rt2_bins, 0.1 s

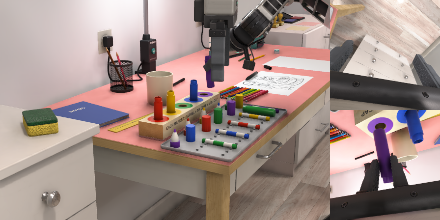R 453 -286 887, 60 -44 -67, 58 81 -2, 22. L 376 321 1022, 0 0 -100, 0 100 0, 110. Base. Camera 306 1178 1212, 18 -94 -30, -98 -19 -1

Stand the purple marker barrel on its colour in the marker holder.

0 132 125 123 126 122 127 218 128 128 128 128 128 128 0 128 128 128
